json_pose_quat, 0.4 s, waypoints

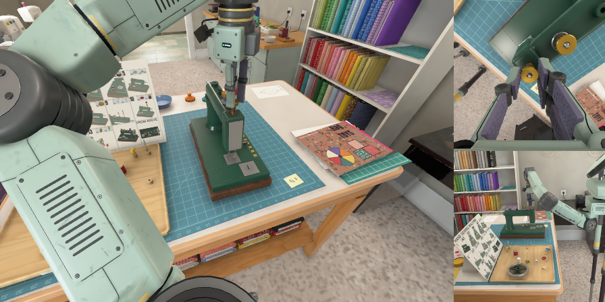R 628 -162 269, 0 0 -100, 77 -64 0, 23. Base. Head -17 43. Camera 235 -24 481, 70 -22 -68, -30 -96 0
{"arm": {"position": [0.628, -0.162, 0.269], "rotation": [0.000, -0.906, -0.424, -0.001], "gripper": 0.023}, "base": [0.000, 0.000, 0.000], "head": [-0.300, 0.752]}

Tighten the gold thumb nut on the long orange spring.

{"arm": {"position": [0.629, -0.164, 0.269], "rotation": [0.000, -0.928, -0.372, -0.001], "gripper": 0.014}}
